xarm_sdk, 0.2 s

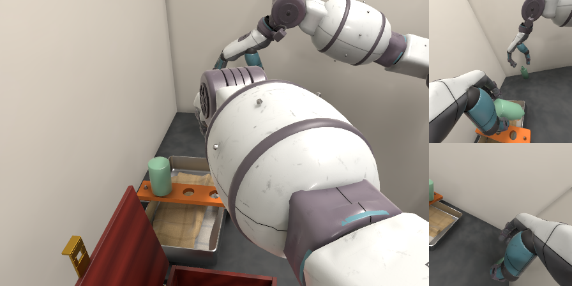R 818 -403 176, 1 -2 -100, 100 0 1, 65, tips 22 15 153, 30 101 155, 5 101 154. L 776 -91 207, 5 -25 -97, -65 73 -22, 39, tips 21 -25 153, 30 -87 155, 6 -83 154. Base. Camera 590 493 622, 27 -78 -57, -95 -30 -3
right.set_servo_cartesian([818.0, -403.2, 176.0, 179.4, 1.0, 89.8])
right.set_gripper_position(467)
right.move_thumb(21.7, 15.2, 153.0)
right.move_index(29.9, 100.8, 154.6)
right.move_middle(5.5, 101.2, 154.2)
left.set_servo_cartesian([776.1, -91.1, 207.0, -166.9, -7.4, -140.0])
left.set_gripper_position(282)
left.move_thumb(21.1, -25.3, 153.0)
left.move_index(29.9, -87.2, 154.7)
left.move_middle(5.7, -83.2, 154.2)
base.move(0.0, 0.0, 0.0)

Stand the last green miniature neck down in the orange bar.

right.set_servo_cartesian([837.9, -426.5, 165.4, 179.4, 11.0, 90.3])
right.set_gripper_position(471)
right.move_thumb(21.7, 15.0, 153.0)
right.move_index(29.8, 101.3, 153.9)
right.move_middle(5.5, 101.4, 154.2)
left.set_servo_cartesian([787.3, -86.6, 205.7, -169.1, 0.9, -143.9])
left.set_gripper_position(176)
left.move_thumb(23.1, -44.3, 149.0)
left.move_index(29.9, -74.2, 151.7)
left.move_middle(6.0, -77.3, 152.2)
base.move(-0.1, 0.0, 0.0)
